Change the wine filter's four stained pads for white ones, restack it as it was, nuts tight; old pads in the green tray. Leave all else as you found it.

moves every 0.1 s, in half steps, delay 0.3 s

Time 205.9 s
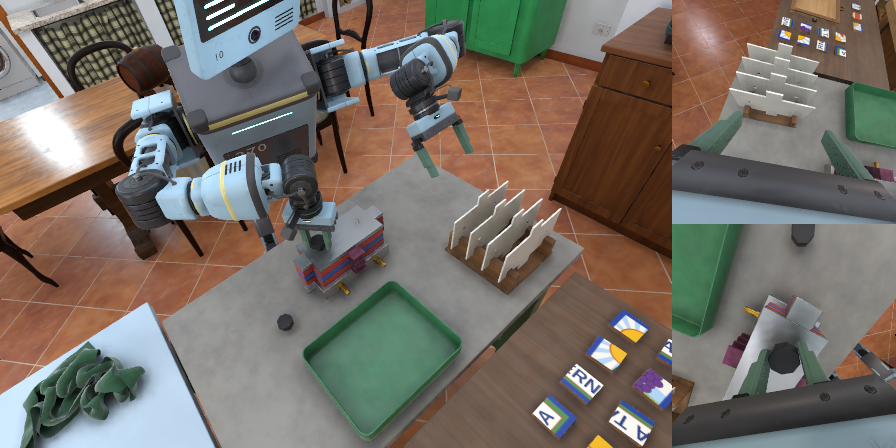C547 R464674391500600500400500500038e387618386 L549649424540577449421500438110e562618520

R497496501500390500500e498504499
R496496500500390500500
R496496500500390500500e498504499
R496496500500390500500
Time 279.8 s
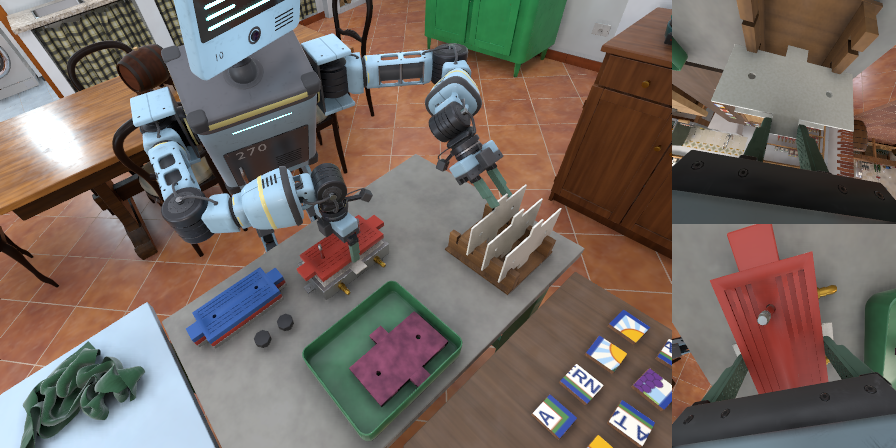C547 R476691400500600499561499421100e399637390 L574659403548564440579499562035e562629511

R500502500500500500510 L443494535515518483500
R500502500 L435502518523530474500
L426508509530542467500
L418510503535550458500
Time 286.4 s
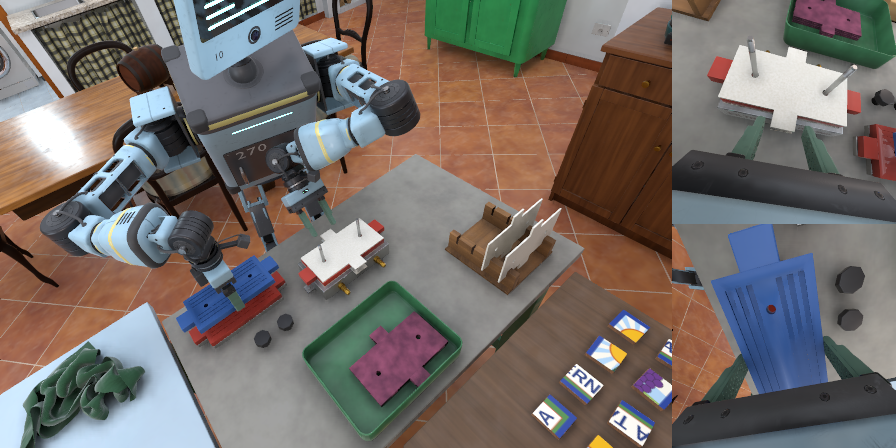C547 R408680370500600500561500421100e333630387 L466683416539577450423498437052e516613442

R598482539 L596468486466444540500
R609494544 L603464486464438543500
R608498546 L601464485464436543500
R605496546e600490494 L599466484464438543500
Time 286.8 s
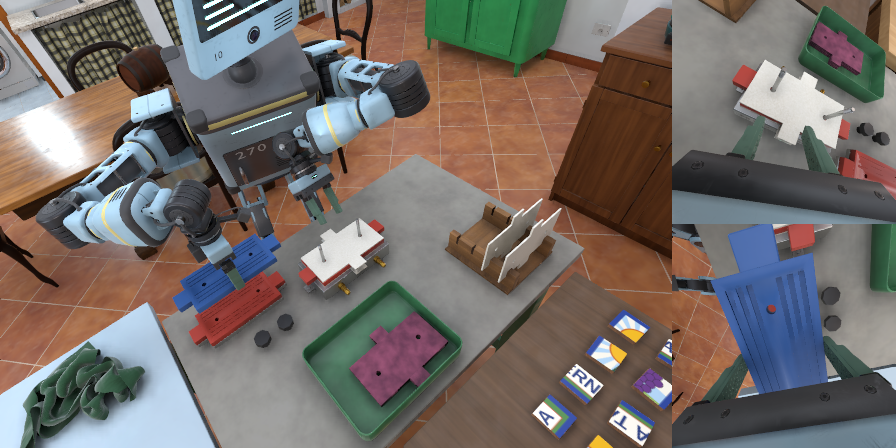C547 R419667375500600500561500421100e347624384 L477675416539576448446472420052e532610453

R605496546e605486501 L601468485464438543500
R605496546e605492509 L603468486462438542500
R606496545e605496516 L602470483461438544500
R603496542e603490524 L602476483463440545500
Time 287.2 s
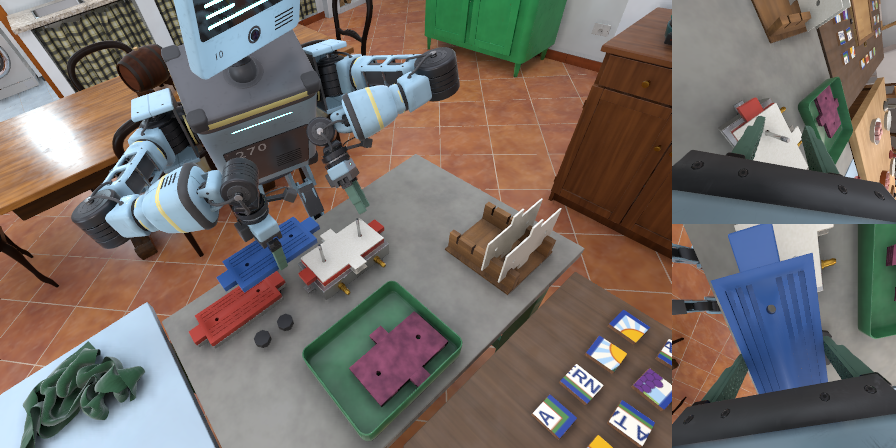C547 R443666385500600500561500421100e370623382 L500668413540573445501440420052e550615474

R597498541 L601478485463440545500
R579502535 L601478485460442546500
R557514526 L601482485460442546500
R530520512501500498500 L601484485462442547500
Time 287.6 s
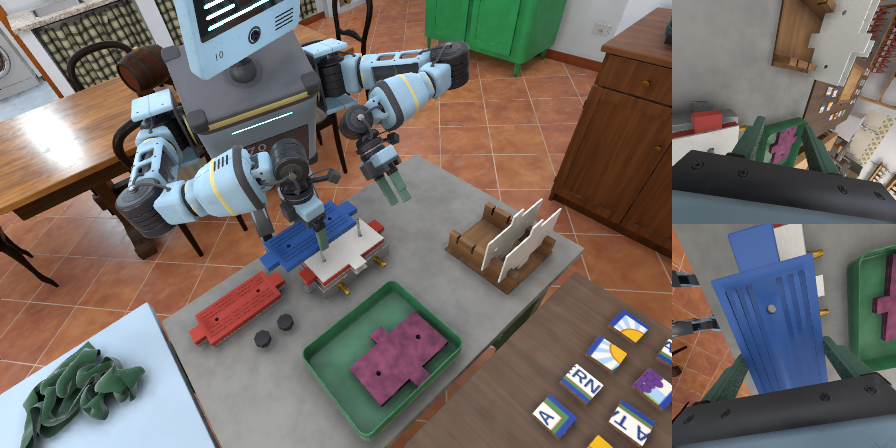C547 R466666395500600500561500421100e392621388 L523662410543571443555430454052e559621493

R510524504 L601484485462444547500
R500516500 L601486485459444547500
L598488485460444546500
L588490486464450539500
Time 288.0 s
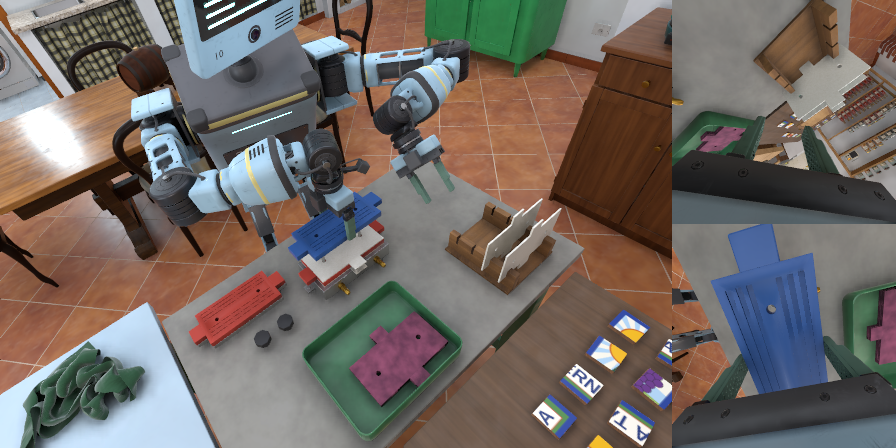C547 R477669400500600500561500421100e400624391 L546658408544568442586450506052e562626506

L574494487471460532500
L560502483478470524500
L550512479484480518500e499502490
L533518478492490509500e499500490
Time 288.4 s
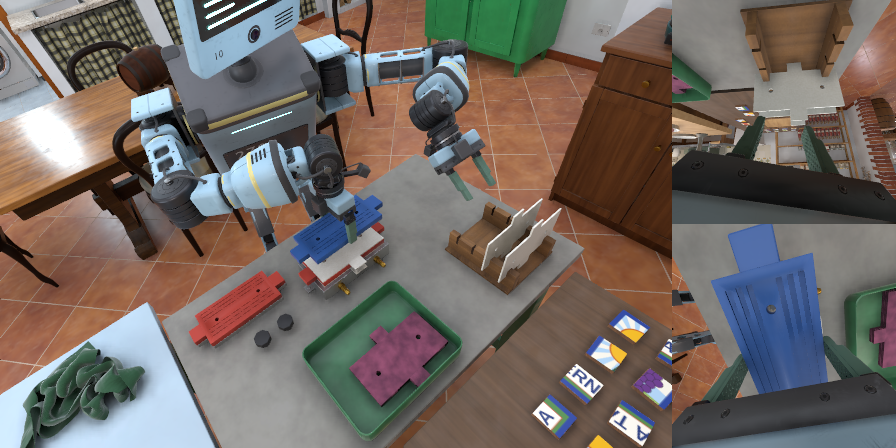C547 R477671400500600500561500421100e400624391 L566656405547565440585485551052e562628511

L519518481
L507510488
hold
hold
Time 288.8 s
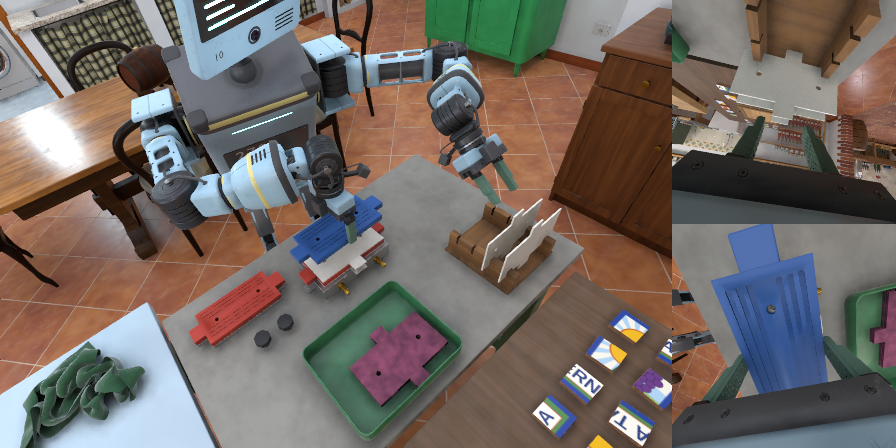C547 R477670400500600500561500421100e400623391 L576658401547564440578500562052e562629509

hold
hold
L500500500
R500500500 L502504497
R500504500497500501500 L507510493
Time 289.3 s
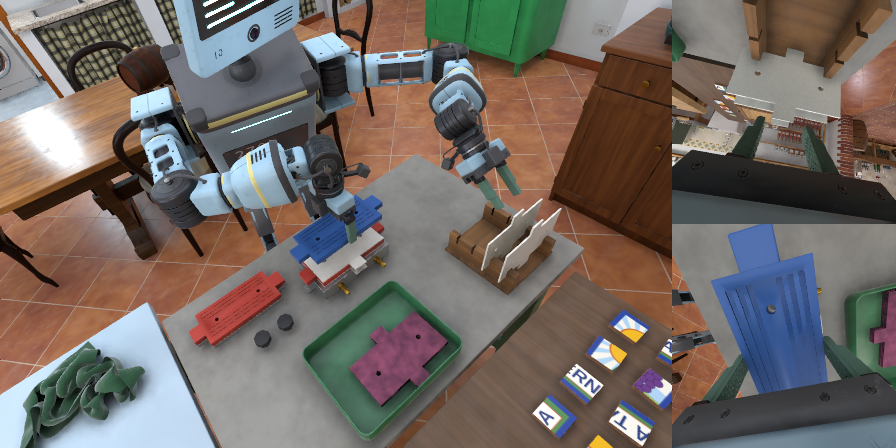C547 R476671400500600500561500421100e400624391 L576659400548564440578500562052e562629509

R498506499 L511518486
R500506500 L516528477
R500508500 L516530474
R500512500 L513522480
R500508500 L507512488
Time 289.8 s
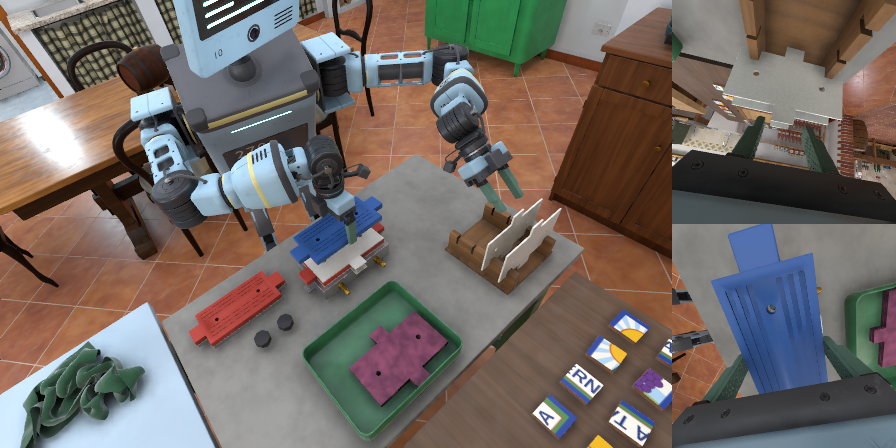C547 R476672400500600499561499421100e400624391 L578662398548564440578500562052e562631506

hold
R500500500
L502498501502500501477
hold
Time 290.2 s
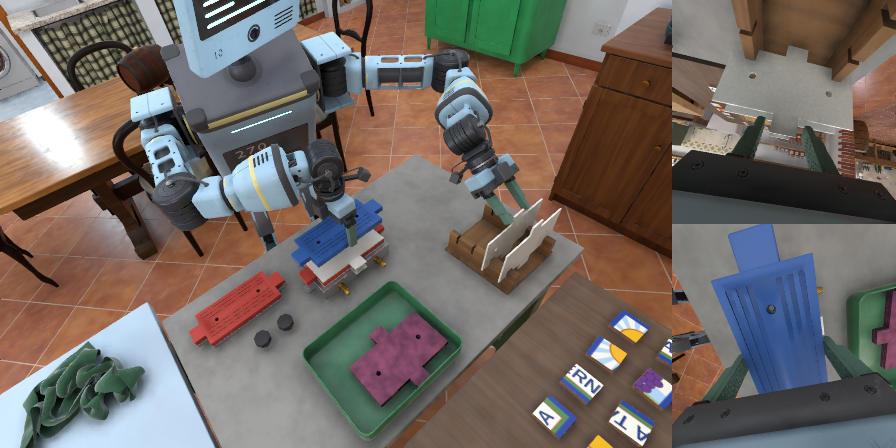C547 R476674400500600499561499421100e400625391 L581667394548564440578500562052e561632503

L500500500
R499498502
hold
R500498500
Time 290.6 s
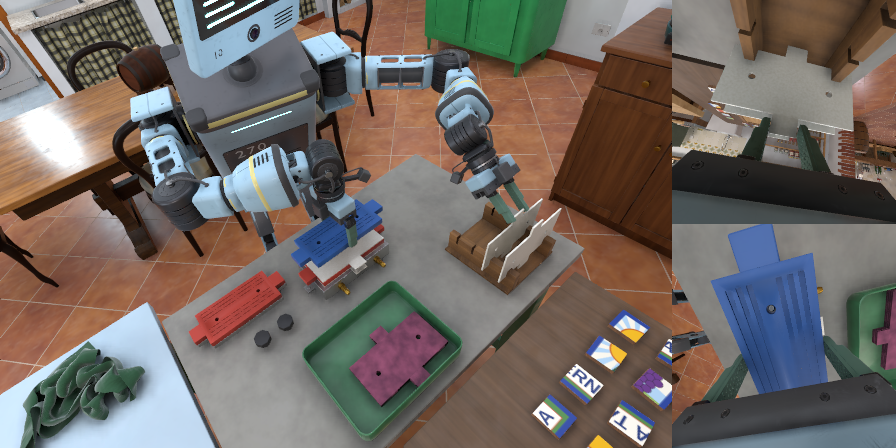C547 R476674400500600499561499421100e400625391 L581666394547565441578500562035e561632503

L500500500500500500490
hold
hold
hold
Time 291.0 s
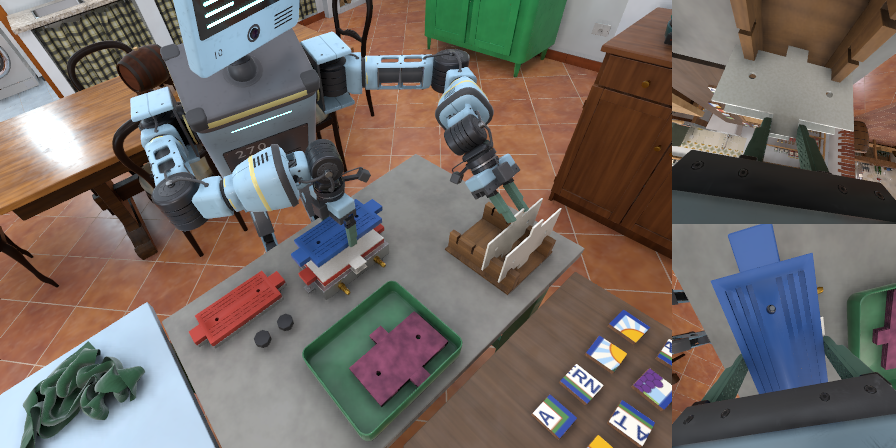C547 R476674400500600499561499421100e400625391 L581666394547565440578500562035e561632503

hold
R500510500 L500488500
R500524500 L500474500
R500540500 L500456500
R500548500 L495446504
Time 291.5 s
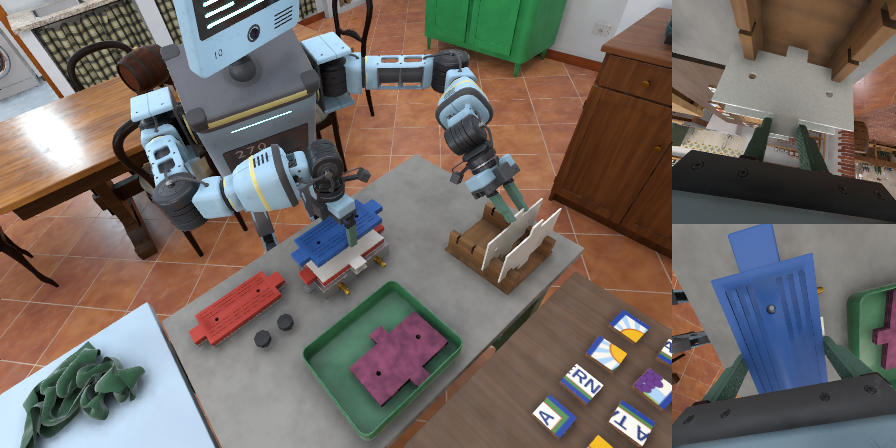C547 R476675400500600499561499421100e400626391 L581666394547565440578500562035e561632503

R500546500e497520498 L481452523
R500538500e497514498 L465468544501500498500e506484536
R500526500 L452480559502502497500e504484543
R500514500 L441484562504508493500
